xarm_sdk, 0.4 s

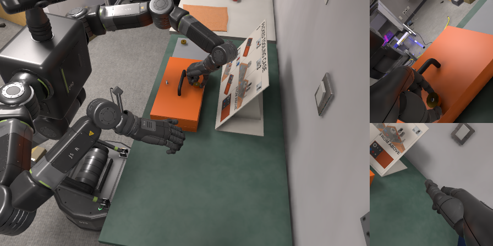R 477 -235 192, 16 5 -99, 95 26 17, 0, tips 64 96 79, 23 77 104, 5 80 110, -13 75 105, -31 66 89. L 525 165 90, 0 0 -100, 96 -28 0, 14, tips 15 -28 124, 15 -69 126, 7 -45 62, -10 -43 56, -22 -42 51. Base. Camera 620 -692 862, -11 63 -77, 99 17 0
right.set_servo_cartesian([477.5, -235.1, 192.0, 170.2, 0.0, 105.4])
right.set_gripper_position(0)
right.move_thumb(64.1, 96.0, 79.3)
right.move_index(22.8, 76.7, 103.6)
right.move_middle(5.1, 80.4, 109.9)
right.move_ring(-12.9, 75.1, 104.5)
right.move_little(-30.9, 65.8, 89.4)
left.set_servo_cartesian([524.6, 165.2, 90.1, -180.0, 0.2, 73.7])
left.set_gripper_position(121)
left.move_thumb(15.3, -28.2, 123.8)
left.move_index(14.8, -68.6, 125.5)
left.move_middle(6.8, -45.1, 62.4)
left.move_ring(-9.9, -43.2, 55.7)
left.move_little(-22.0, -42.0, 50.9)
base.move(0.0, 0.0, 0.0)

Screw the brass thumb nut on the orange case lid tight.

right.set_servo_cartesian([477.7, -235.3, 191.7, 170.2, 0.0, 105.4])
right.move_thumb(63.5, 96.1, 79.6)
right.move_index(22.8, 76.8, 103.6)
right.move_middle(4.7, 80.3, 109.5)
right.move_ring(-12.9, 74.9, 104.2)
right.move_little(-30.9, 65.9, 89.5)
left.set_servo_cartesian([524.8, 166.0, 89.2, -179.9, 0.0, 101.5])
left.set_gripper_position(172)
left.move_thumb(15.7, -22.8, 123.9)
left.move_index(14.7, -72.9, 125.6)
left.move_middle(6.8, -44.7, 63.4)
left.move_ring(-10.0, -42.6, 55.8)
left.move_little(-21.3, -41.2, 50.7)
base.move(0.0, -0.1, 0.0)
